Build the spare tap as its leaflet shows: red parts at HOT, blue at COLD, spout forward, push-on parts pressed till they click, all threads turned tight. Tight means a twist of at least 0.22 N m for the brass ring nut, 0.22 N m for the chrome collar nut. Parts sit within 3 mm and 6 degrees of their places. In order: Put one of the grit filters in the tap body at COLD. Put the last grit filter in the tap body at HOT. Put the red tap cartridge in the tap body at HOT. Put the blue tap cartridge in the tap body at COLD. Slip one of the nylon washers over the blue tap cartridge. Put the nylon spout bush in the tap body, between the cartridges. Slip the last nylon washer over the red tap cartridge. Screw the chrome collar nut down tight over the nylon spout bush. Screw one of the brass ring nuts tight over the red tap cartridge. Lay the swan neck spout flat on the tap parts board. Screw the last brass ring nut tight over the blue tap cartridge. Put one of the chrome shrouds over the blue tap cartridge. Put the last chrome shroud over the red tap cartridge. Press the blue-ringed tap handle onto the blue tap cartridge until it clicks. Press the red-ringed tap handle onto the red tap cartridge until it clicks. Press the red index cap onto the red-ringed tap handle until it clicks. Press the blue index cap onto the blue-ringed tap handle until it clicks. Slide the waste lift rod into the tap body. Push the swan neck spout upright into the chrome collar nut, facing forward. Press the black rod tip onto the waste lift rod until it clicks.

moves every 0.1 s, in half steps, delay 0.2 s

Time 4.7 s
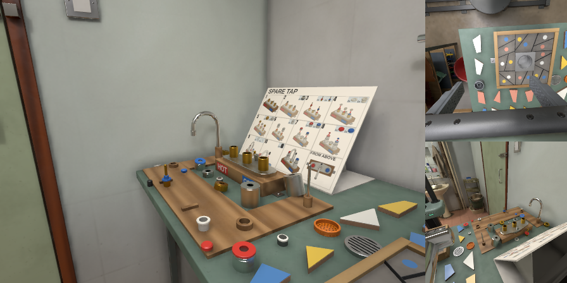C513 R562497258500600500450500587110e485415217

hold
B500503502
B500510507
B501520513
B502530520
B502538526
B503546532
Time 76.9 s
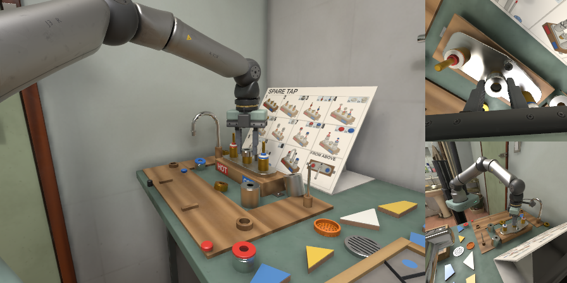C513 R524552424500600502592500461035e453467372

hold
R500500500499494502500
R500498500497458501500
R499496502498418499500
R499496502498402499500
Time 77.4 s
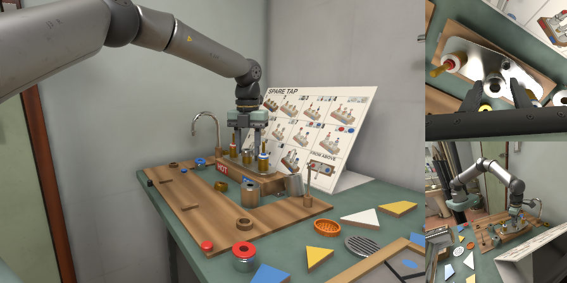C513 R524552424500600501592501460045e453468372

R500498500498400499500
R500500500500398500500
R498500499500398500500
R501500498500400500500
R500498500500400500500
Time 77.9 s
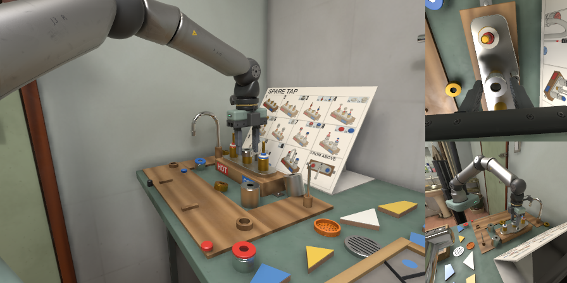C513 R524551424500600500586500551045e457465369

R500500500500400500500
R500502500500400500500e513494489
R500500500500400500500
R500498500499400502500
R500498500499398502500
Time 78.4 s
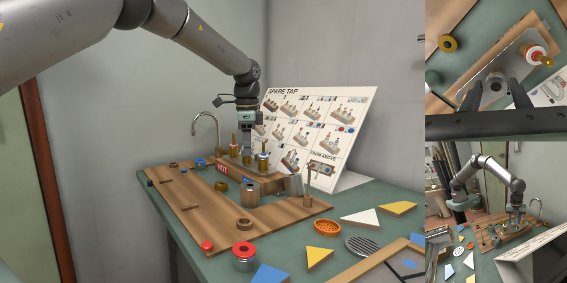C513 R524552424501600500507500600045e462462365

R500500500500398500500
R500502500500400500500
R500502500500400500500
R500500500500400500500
R500498500500400500500
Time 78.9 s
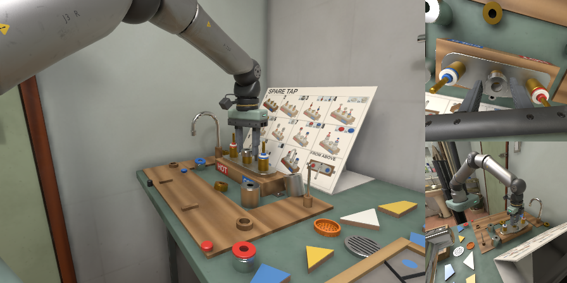C513 R524552424500600500421500562045e467461361

R500500500500400500500
R500500500500398500500
R500500500500400500500
R500500500500400500500
R500500500500400500500
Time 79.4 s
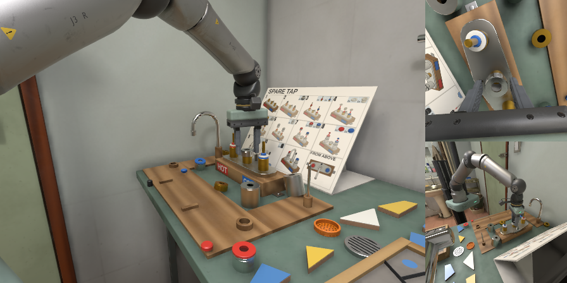C513 R524551424500600500405500470045e472460357

R500500500500400500500e515500490
R500500500500400500500
R498500499500398500500
R500500500500398500500
R500500500500400500500
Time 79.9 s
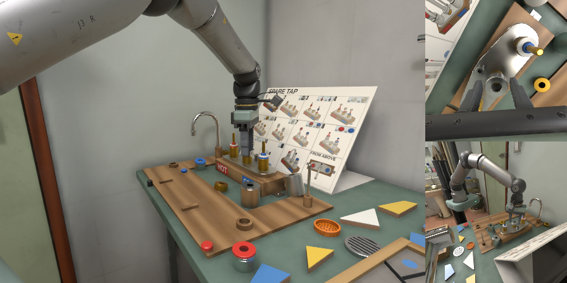C513 R524551424500600500481500402045e478460353

R500500500500400500500
R500500500499404502500
R500502500499426502500
R500502500502452501486
R500498500502476501500
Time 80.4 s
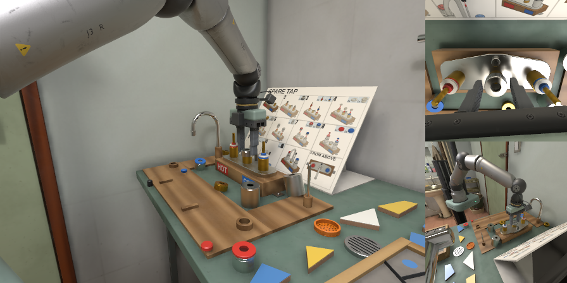C513 R524551424500600499560500420045e483462350

R501498498500492500500
hold
hold
hold
R500498500500548500500
R500498500500594500500
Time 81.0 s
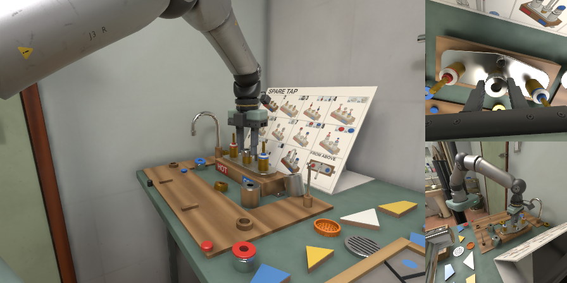C513 R524551424500600500572500431036e484462349

R500500500500608500500
R501500498500608500500
R500500500500608500500
R500500500498608499500
R500500500500608500500
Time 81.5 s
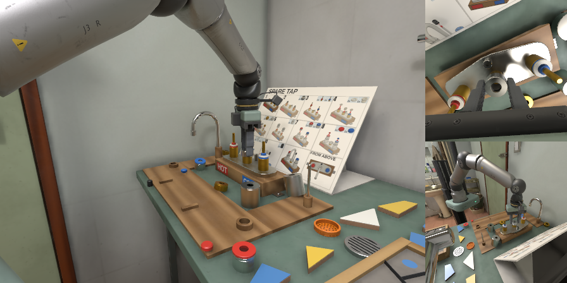C513 R524552424500600500494500400036e479460352

R500500500500608500500
R500500500500606500500
R500500500500606500500
R500500500499608502500
R502500501499608502500e473504519
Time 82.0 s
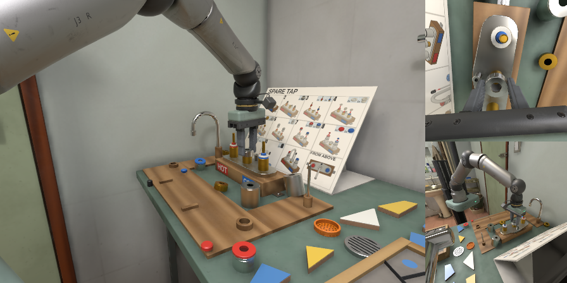C513 R524552424500600501416500446036e475460355

R502500501500608500500
R502500501500608500500
R502500501500608500500
R502500501500608500500
R502500501499608502500
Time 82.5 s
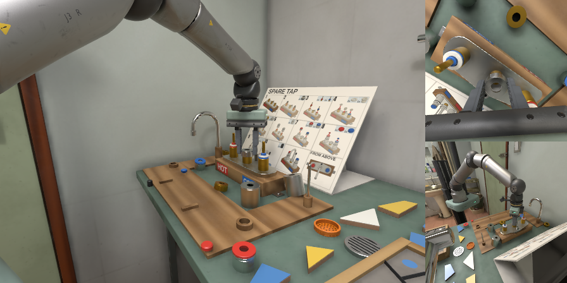C513 R524552424500600500416500554036e467460361

R502500501500606500500
R503500499500606500500
R503500499500608500500
R503500499500608500500
R503500499500608500500
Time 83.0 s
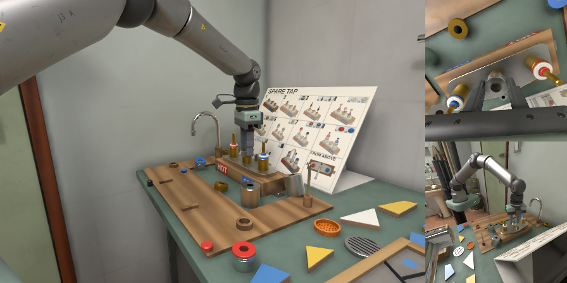C513 R523552424500600500493500600036e463462365

R503500499498608499500
R503500499498608499500
R503500499498608499500
R503500499500608500500
R503500499500608500500e481518517
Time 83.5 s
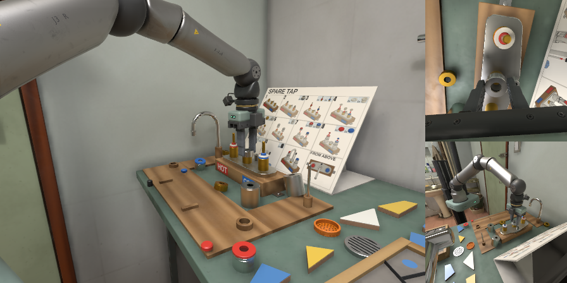C513 R524552424500600500582500557036e458465369

R501500498500604500500
R501500498498586499500
R501500498497564501510
R501500498500536500509
hold
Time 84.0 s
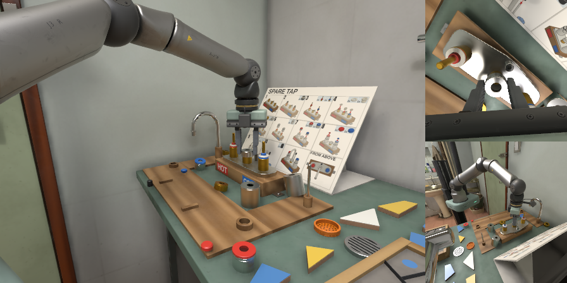C513 R524552424500600500591500459036e453469373

R500500500
R500500500499492502500
R500500500499456502500
R500500500500418500500
R500500500501402498500
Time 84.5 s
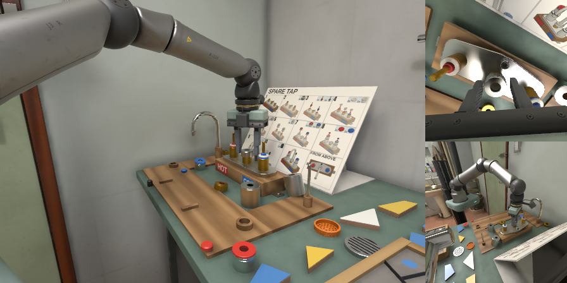C513 R524552424499600500590500456045e454469372

R500500500500398500500
R500500500500398500500
R500500500500398500500
R500500500500398500500
R500500500500398500500e511490490
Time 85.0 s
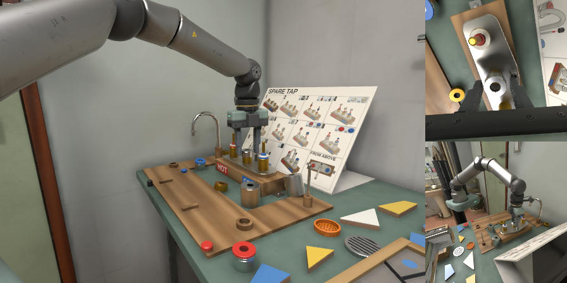C513 R524552424500600500593500538045e457465369

R500500500500398500500
R499500502500398500500
R501500498500400500500
R498500499500400500500
R500500500500400500500
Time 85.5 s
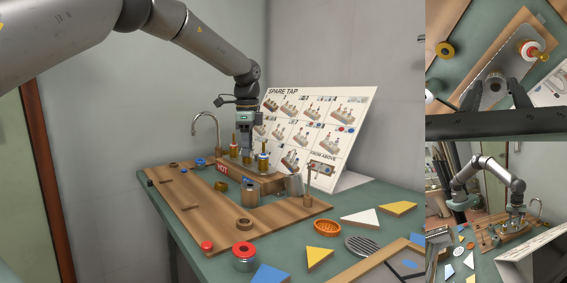C513 R524552424500600500520500598045e461463366

R500500500500398500500
R500500500500398500500
R500500500500398500500
R500498500500398500500
R500498500500398500500
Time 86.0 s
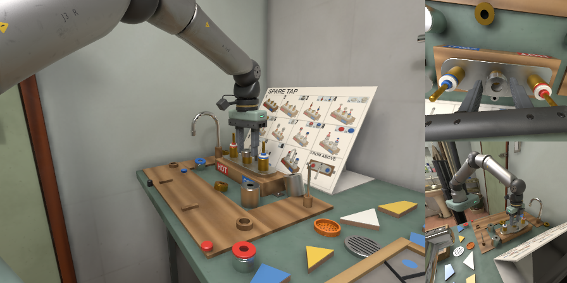C513 R524552424500600500430500571045e467460362

R500500500500398500500
R500500500500400500500
R500500500500400500500
R500500500500398500500
R500502500500398500500e515504490
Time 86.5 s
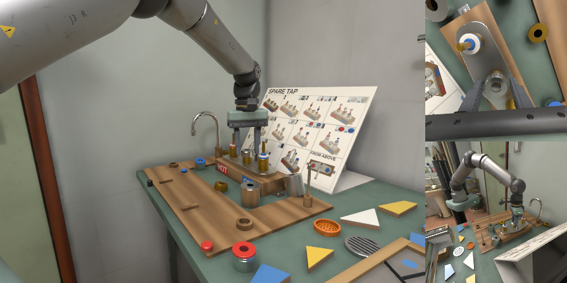C513 R524552424500600500402500481045e472460357

R500500500500400500500
R500500500500400500500
R500500500500398500500
R500500500500398500500
R500500500500400500500
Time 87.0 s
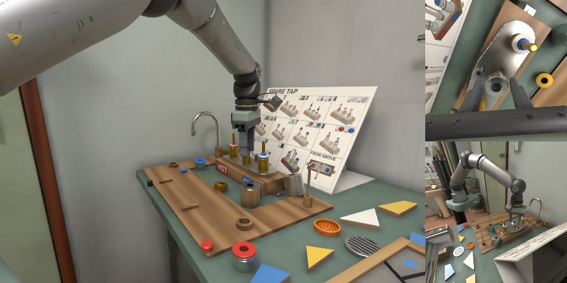C513 R524552424500600500461500408045e477460354

R500500500500398500500
R500500500500402500500
R500500500500424500500
R500502500500452500500
R500500500500476500500
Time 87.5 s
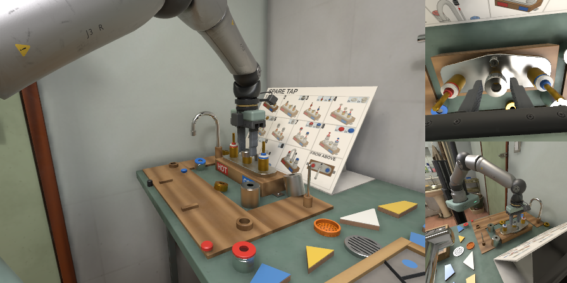C513 R524552424500600500554500416045e483462350

hold
hold
R500500500500500500486
hold
hold
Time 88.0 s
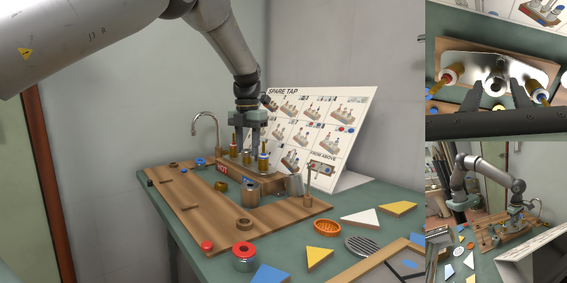C513 R524552424500600500572500430045e484463349

hold
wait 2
R500500500500546500500
R500500500500594500500
R500500500500608500500
R500500500500608500500
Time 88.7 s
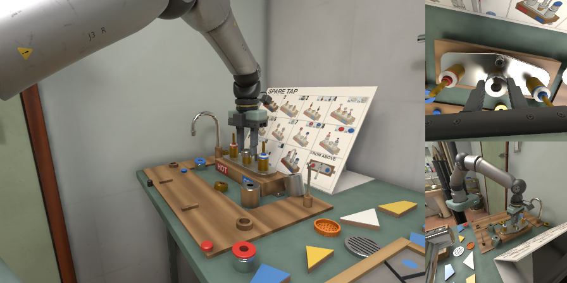C513 R524552424500600500561500421036e483462349

R500500500500606500500
R500500500500606500500
R500500500500608500500
R500500500500608500500
R500500500498608499500
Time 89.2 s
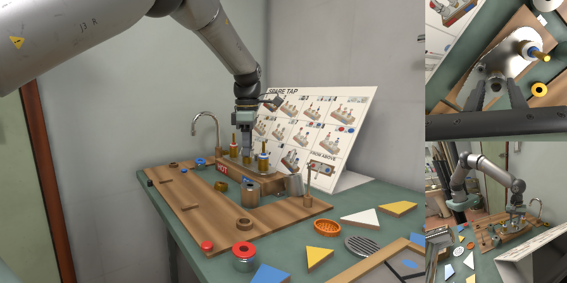C513 R524552424500600500463500407036e478461353

R500500500498608499500
R500500500500606500500e475500523
R502500501500606500500
R502500501500608500500
R502500501500608500500
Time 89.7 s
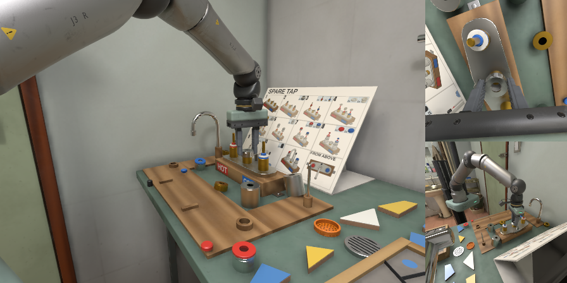C513 R524552424500600500401500484036e472460358

R502500501500608500500
R502500501500608500500
R502500501500606500500
R502500501500606500500
R503502499500608500500
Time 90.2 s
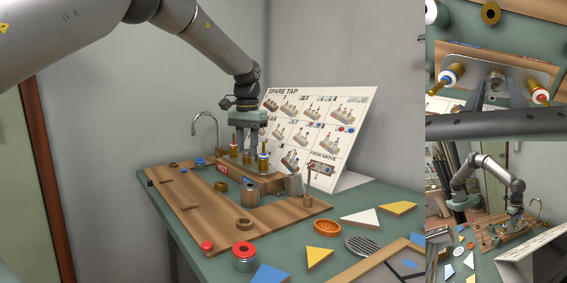C513 R523552424500600500445500584036e465461363

R503502499498608499500
R503502499498608499500
R503500499498608499500
R503500499500608500500
R503502499500606500500
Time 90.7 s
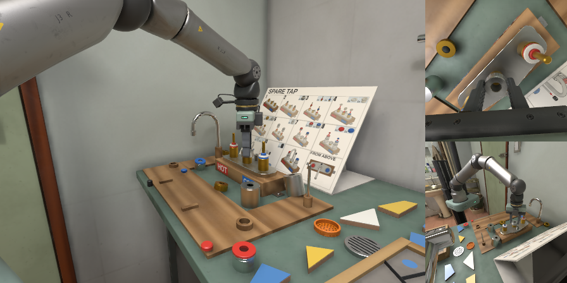C513 R523552424500600500534500594036e461463366

R503502499498608499500
R503502499498608499500e480518518
R501502498500606500500
R501502498500604500500
R501500498500588500500
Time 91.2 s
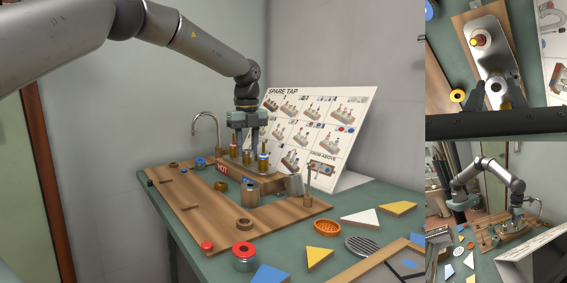C513 R524552424500600500598500518036e456466371

R501500498500564500510
R501500498500536500509
R500502500499504502500
R500502500499456502500
R500500500500414500500
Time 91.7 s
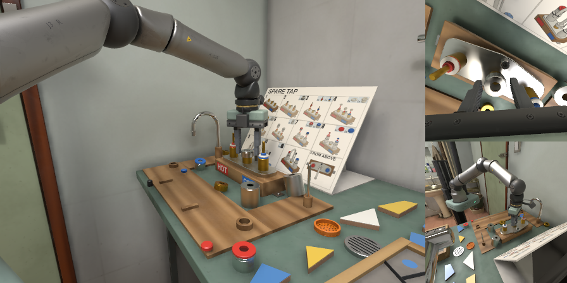C513 R524552424500600500587500450046e453469373

R500498500501396498500
R500500500500394500500e511490490
R500500500500396500500
R500500500500396500500
R500500500500394500500
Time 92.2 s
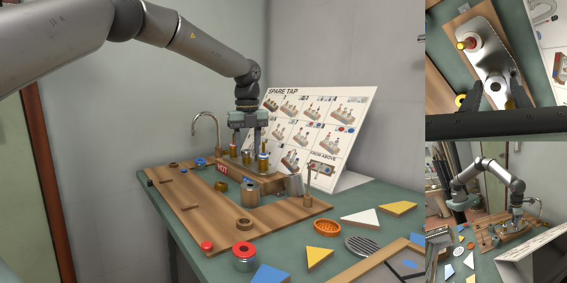C513 R524552424500600500595500532045e457466370

R500500500500394500500
R500498500500396500500
R500500500500396500500
R500502500500394500500
R500500500500394500500
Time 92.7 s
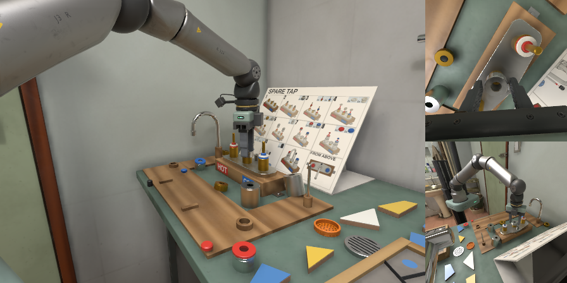C513 R524552424500600500533500594045e461463366

R500498500500396500500
R500500500500396500500
R500500500500394500500
R500500500500394500500
R500500500500396500500e515500490
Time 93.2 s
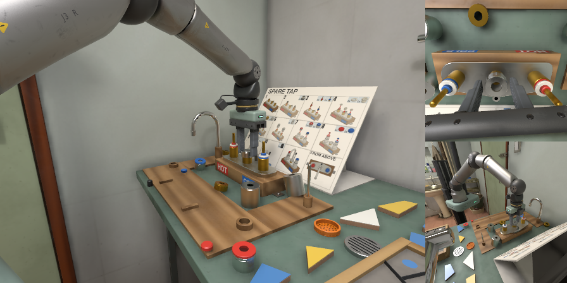C513 R524552424500600500437500578045e466461362

R500500500500396500500
R499500502500394500500
R501500498500394500500
R500500500500396500500
R500500500500396500500
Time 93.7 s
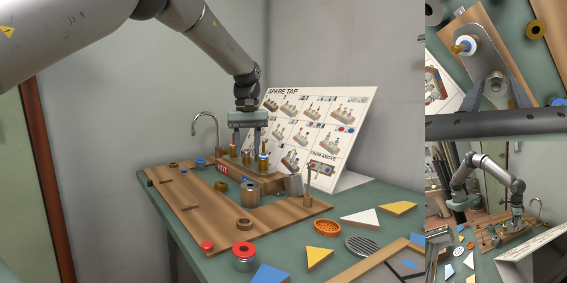C513 R524552424500600500401500487045e471460358

R500500500500394500500
R500500500500394500500
R500500500500396500500
R500500500500400500500
R500500500500422500500
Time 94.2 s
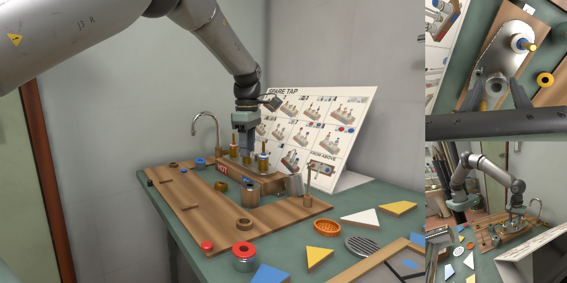C513 R524552424500600500459500409045e477461354

R500500500500448500500
R500502500500474500500
hold
hold
R500500500500500500481
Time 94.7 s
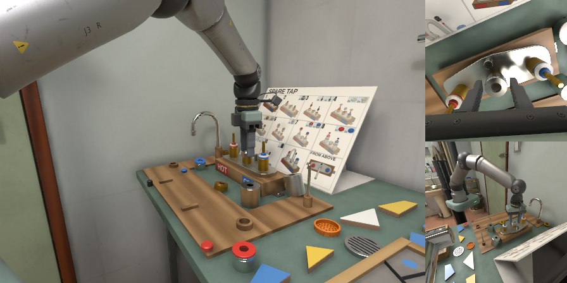C513 R524552424500600500521500402045e481462351

hold
hold
hold
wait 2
R500500500500544500500
R500500500500588500500
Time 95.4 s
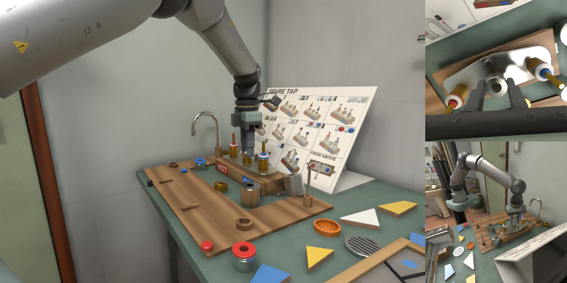C513 R524552424500600500521500402035e481462351

R500500500500600500500
R500500500500600500500
R500500500500600500500
R500500500500600500500
R500500500500600500500
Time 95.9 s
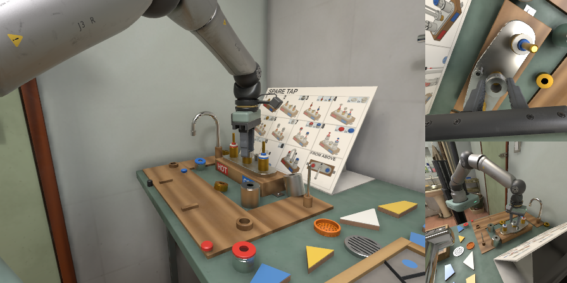C513 R524552424500600500436500423035e476460355

R500500500500600500500
R502500501500600500500e475500520
R502500501500600500500
R502500501500602500500
R502500501500602500500
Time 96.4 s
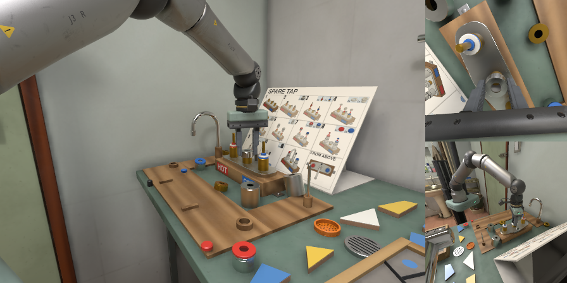C513 R524552424500600500400500499035e471460358

R502500501500600500500
R502500501500596500500
R502500501500574500500
R502500501500550500500
R502500501500540500500
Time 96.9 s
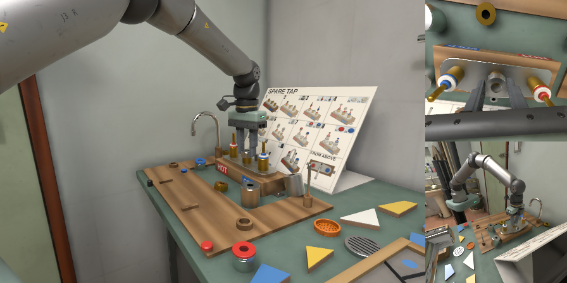C513 R523552424500600500440500580035e466461362

R503500499500538500500
R503500499500536500500
R503500499500534500500
R503500499500526500500
R503500499500516500500
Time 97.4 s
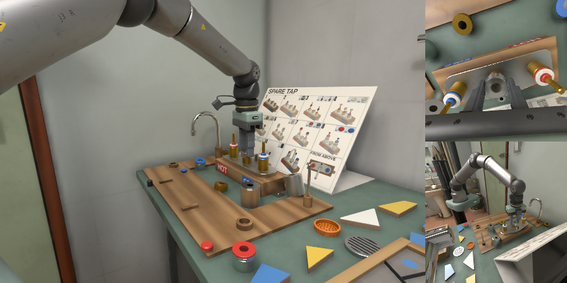C513 R523552424500600500475500597035e464461364

R503500499500512500500
R503500499500510500500
R503500499500510500500
R503500499500512500500
R503500499500522500500
